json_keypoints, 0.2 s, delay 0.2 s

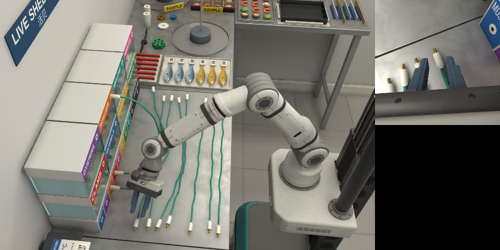R 645 311 56, 20 61 -77, 95 -30 1, 27. Base. Camera 423 950 1181, 6 -68 -73, -99 -10 1
{"arm": {"points": [621.0, 238.1, 148.3, 621.9, 318.1, 55.8, 667.2, 304.0, 56.2]}, "base": [0.0, 0.0, 0.000]}

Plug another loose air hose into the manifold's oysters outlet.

{"arm": {"points": [636.4, 248.7, 136.5, 628.3, 327.9, 44.0, 672.1, 320.3, 44.3]}}
